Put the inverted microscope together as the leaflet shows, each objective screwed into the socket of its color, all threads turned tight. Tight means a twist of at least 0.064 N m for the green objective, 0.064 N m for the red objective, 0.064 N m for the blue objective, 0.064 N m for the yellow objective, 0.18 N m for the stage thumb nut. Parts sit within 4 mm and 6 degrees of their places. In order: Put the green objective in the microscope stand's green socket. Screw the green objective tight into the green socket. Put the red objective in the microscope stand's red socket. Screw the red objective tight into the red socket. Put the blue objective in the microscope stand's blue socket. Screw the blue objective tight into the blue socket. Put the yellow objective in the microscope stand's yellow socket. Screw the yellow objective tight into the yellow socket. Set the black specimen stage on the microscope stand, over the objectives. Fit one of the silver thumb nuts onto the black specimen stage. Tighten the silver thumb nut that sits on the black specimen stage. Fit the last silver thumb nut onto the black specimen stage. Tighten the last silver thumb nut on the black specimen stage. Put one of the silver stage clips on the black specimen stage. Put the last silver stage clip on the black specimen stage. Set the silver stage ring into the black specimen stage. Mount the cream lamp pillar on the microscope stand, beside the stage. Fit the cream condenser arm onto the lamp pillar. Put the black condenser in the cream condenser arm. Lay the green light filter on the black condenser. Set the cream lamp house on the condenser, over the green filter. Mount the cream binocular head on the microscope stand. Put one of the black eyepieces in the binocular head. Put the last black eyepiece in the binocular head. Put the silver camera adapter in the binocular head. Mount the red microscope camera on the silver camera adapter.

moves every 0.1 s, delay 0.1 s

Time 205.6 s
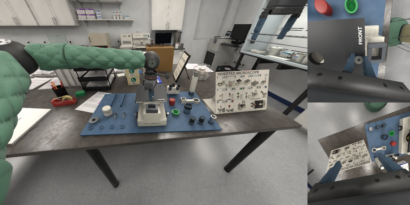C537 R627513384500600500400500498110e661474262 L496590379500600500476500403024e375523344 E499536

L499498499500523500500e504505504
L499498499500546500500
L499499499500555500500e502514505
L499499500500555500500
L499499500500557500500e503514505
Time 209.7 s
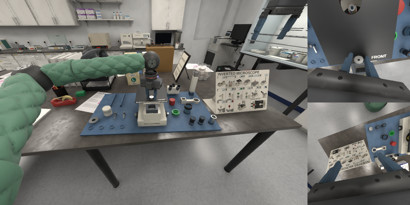C537 R627513384500600500400500498110e661474262 L496590379500600500598500478035e374544348 E499536

L499498499500443500500e502496501
L499499499500443500500
L499499499500444500500e503494501
L499499499500445500500
L499498498500444500500e503495501
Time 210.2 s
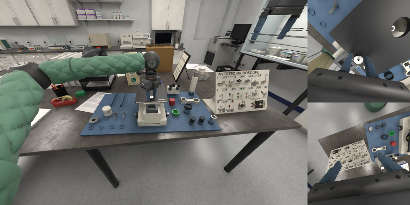C537 R627513384500600500400500498110e661474262 L496590379500600500568500574035e374541348 E499536

L499499498500443500500
L499498499500443500500e504493501
L499498499500443500500
L499498499500445500500e503495501
L499499499500444500500
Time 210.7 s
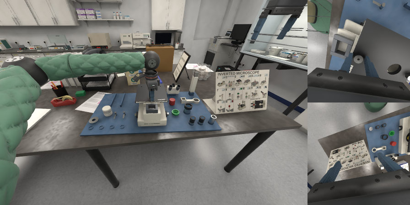C537 R627513384500600500400500498110e661474262 L496590379500600500470500595035e374536347 E499536

L499498499501444500500e504493501
L499499498501443500500
L499498498500443500500e503491500
L499499499500443499500
L499498500500444499500
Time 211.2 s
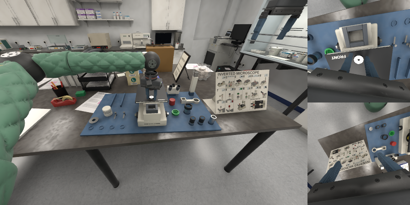C537 R627513384500600500400500498110e661474262 L496590379500600500401500512035e374530346 E499536

L499499499500444500500e505493501
L499498499500445500500
L499498498500443500500e504490500
L499498498500444500500
L499499499500449500500
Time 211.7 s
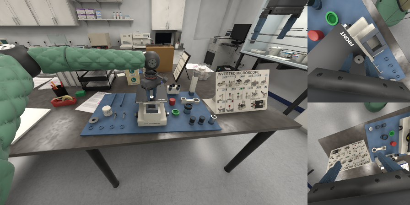C537 R627513384500600500400500498110e661474262 L496590379500600500432500426035e374525345 E499536

L499499499500467500500e504495501
L499498499501487500500
hold
L499499499500500500465
hold
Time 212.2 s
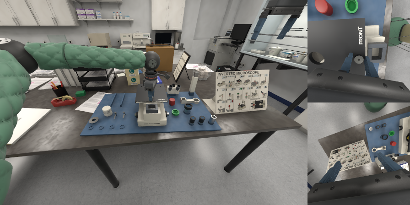C537 R627513384500600500400500498110e661474262 L496590379500600500476500403035e375522344 E499536

hold
hold
hold
hold
L499499499500504499500
L499499499500523499500
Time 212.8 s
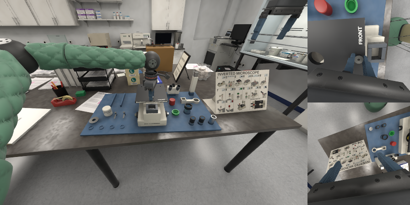C537 R627513384500600500400500498110e661474262 L496590379499600500476500403023e375522345 E499536

L499499499500544500500
L499499499500555500500e502514505
L499499500500557499500
L499499500500557500500e502515505
L499499500500557500500
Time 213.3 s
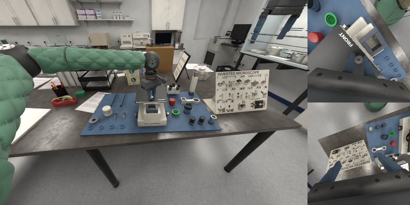C537 R627513384500600500400500498110e661474262 L496590379500600500411500455023e374528346 E499536

L499499500500556500500e502512504
L499499500500556500500
L499498500500556500500e503511504
L499498500500556499500
L499498500500556500500e503512504
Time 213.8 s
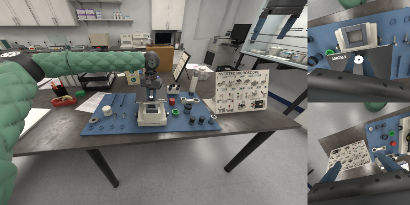C537 R627513384500600500400500498110e661474262 L496590379500600500411500545023e374532346 E499536

L499498500500557500500
L500498500500556499500e504511504
L500498499500557500500
L500498499500557500500e504510504
L500498499500558499500
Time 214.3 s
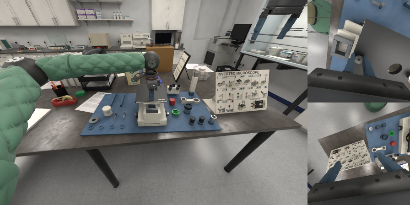C537 R627513384500600500400500498110e661474262 L496590379500600500493500600023e374537347 E499536

L500498499500557499500e503510503
L499498499500557500500
L499498499500557500500e503509503
L499498499500557500500
L500498499500556500500
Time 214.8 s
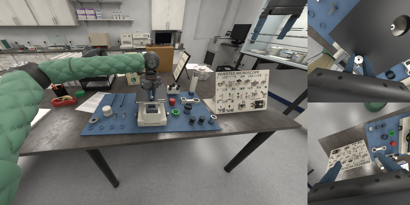C537 R627513384500600500400500498110e661474262 L496590379500600500589500546023e374542348 E499536

L499498499500556500500e504509503
L499498499500556500500
L499498499500556500500e504509503
L499498499500556500500
L499498499500552500500e505506503
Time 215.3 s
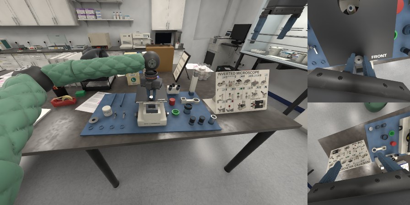C537 R627513384500600500400500498110e661474262 L496590379500600500590500456023e374545348 E499536

L499498499500533500500
L499498499500512500500
hold
hold
L499498499500500500512
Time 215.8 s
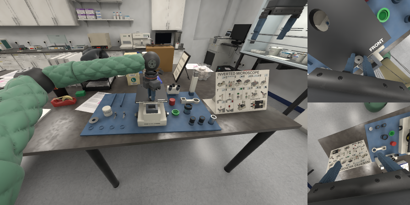C537 R627513384500600500400500498110e661474262 L496590379500600500557500418023e374547348 E499536

hold
hold
hold
L499499499500496500500
L499499499500477500500
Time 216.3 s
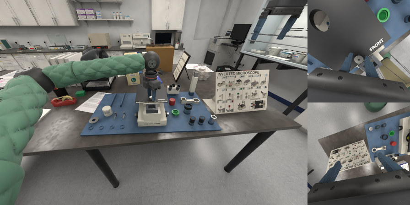C537 R627513384500600500400500498110e661474262 L496590379500600500558500418035e374547348 E499536

L499498498500456500500e502497501
L499498498500446499500
L499498499500443500500e502496501
L499498499500444500500
L499498499500443500500e503495501
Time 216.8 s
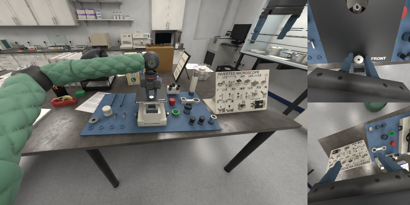C537 R627513384500600500400500498110e661474262 L496590379500600500599500489035e374545348 E499536

L499499499500443500500
L499499499500444500500e503494501
L499499499500445500500
L499498499500443500500
L499499498500444500500e503495501
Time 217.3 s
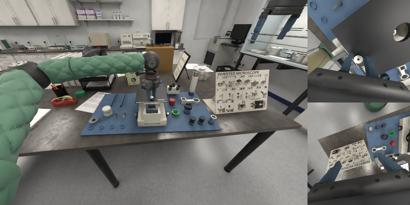C537 R627513384500600500400500498110e661474262 L496590379500600500551500586035e373540347 E499536

L499498498500444500500
L499498499500444500500
L499498499500443500500e503495501
L499499499500444500500
L499499499500445500500e504493501
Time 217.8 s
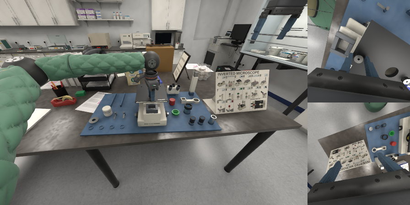C537 R627513384500600500400500498110e661474262 L496590379500600500460500592035e374537347 E499536

L499499499500444500500
L499498499500443500500
L499498498500444500500e504494501
L499498499500445500500
L499498499500443500500e503491500
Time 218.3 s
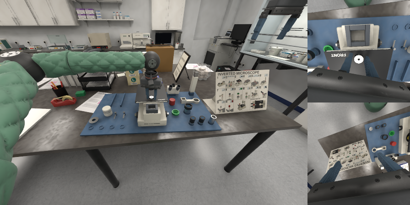C537 R627513384500600500400500498110e661474262 L496590379500600500400500502035e374531346 E499536

L499499499500443500500
L499498498501444500500e504491500
L499499498501443500500
L499498499500444499500e504491500
L499499499500448499500
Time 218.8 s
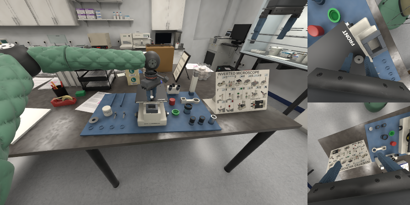C537 R627513384500600500400500498110e661474262 L496590379500600500449500414035e374524345 E499536

L499498499500467500500
hold
hold
L499499499500500500465
hold
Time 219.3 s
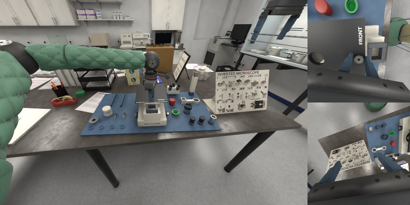C537 R627513384500600500400500498110e661474262 L496590379500600500476500403035e375523345 E499536

hold
hold
L499499499501504500500
L499499499501523499500
L499499499500544499500e502512504
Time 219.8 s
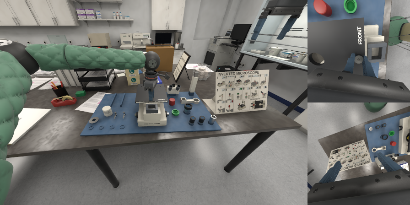C537 R627513384500600500400500498110e661474262 L496590379500600500463500407023e374524345 E499536

L499499500500555500500
L499499500500557500500
L499499500500557500500e502515505
L499499500500557500500
L499499500500557500500e502512504
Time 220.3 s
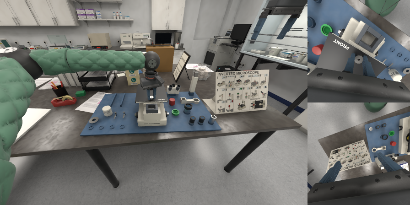C537 R627513384500600500400500498110e661474262 L496590379500600500404500473023e374529346 E499536

L499498500500558500500
L499498500500558500500e503512504
L499498500500556500500
L500498500500556500500e502512504
L500498500500556499500
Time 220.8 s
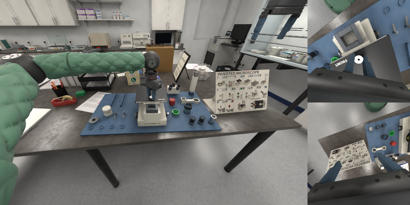C537 R627513384500600500400500498110e661474262 L496590379500600500437500578023e374535347 E499536

L500498500500556499500e502510503
L500498500500556500500
L500498499500556500500
L500498499500556500500e502510503
L500498499500557499500
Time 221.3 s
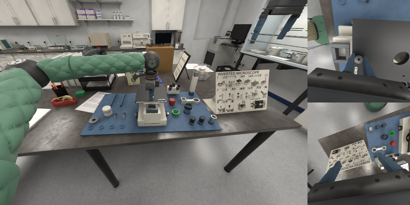C537 R627513384500600500400500498110e661474262 L496590379500600500525500597023e374539347 E499536

L500498499500556499500e503510503
L500498499500556500500
L500498499500556500500e503508503
L500498499500558500500
L499498499500556500500
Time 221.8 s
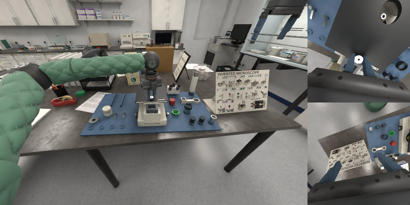C537 R627513384500600500400500498110e661474262 L496590379500600500596500527023e374542348 E499536

L499498499500556500500e504510503
L499498499500557500500
L499498499500555500500e505507503
L499498499500552500500
L499498499500533500500
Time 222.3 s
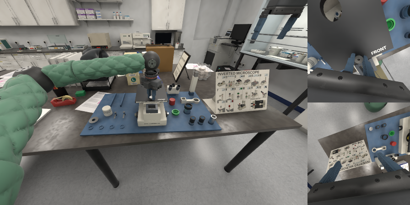C537 R627513384500600500400500498110e661474262 L496590379500600500572500431023e374546348 E499536

L499498499500512500500
hold
hold
L499498499500500500512
hold
hold
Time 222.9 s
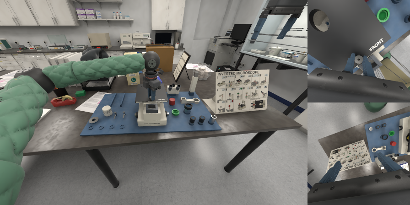C537 R627513384500600500400500498110e661474262 L496590379500600500557500418024e374547348 E499536

hold
L499499499500496500500
L499499499500477500500e504499502
L499498498500456500500
L499498498500445499500e503496501
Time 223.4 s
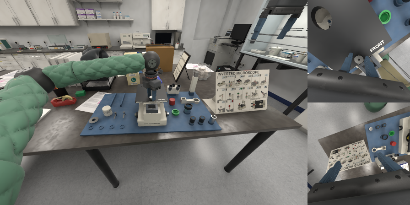C537 R627513384500600500400500498110e661474262 L496590379500600500568500426035e374546348 E499536

L499499499500444499500
L499498499500444500500e502496501
L499498499500443500500
L499498499500445500500e503494501
L499499499500445500500
